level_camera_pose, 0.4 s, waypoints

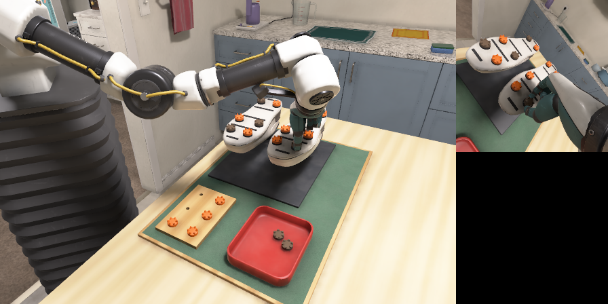R 150 430 673, 0 100 0, 14 0 99, 9, tips 15 29 124, 15 62 126, 6 45 63, -11 43 56, -22 42 51. Base. Camera 1445, -2 56 83, 100 4 0
R537608418500600500514500599009t500500500i500500500m500500500r500500500l500500500 B500500500

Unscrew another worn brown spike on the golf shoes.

R537608418500600500496500600000t501515496i503483494l501499501
